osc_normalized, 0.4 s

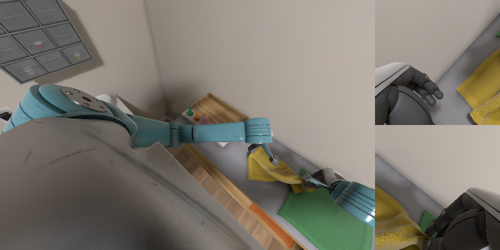R 493 -205 74, 3 0 -100, 99 -13 3, 3, tips 15 35 126, 22 53 126, 4 52 126. L 482 17 92, 3 0 -100, -99 13 -3, 50, tips 15 -15 125, 21 -79 126, 4 -79 126. Base. Camera 101 51 583, 41 41 -82, 71 -71 0

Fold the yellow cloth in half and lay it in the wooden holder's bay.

[-0.014, -0.044, -0.065, -0.007, 0.032, -0.006, 1.00, 0.001, 0.006, -0.006, 0.000, 0.000, 0.000, 0.000, 0.000, 0.000, -0.021, -0.028, -0.048, 0.001, 0.038, 0.008, -0.04, 0.000, 0.000, 0.000, 0.000, 0.000, 0.000, 0.000, 0.000, 0.000, 0.000, 0.000, 0.000]
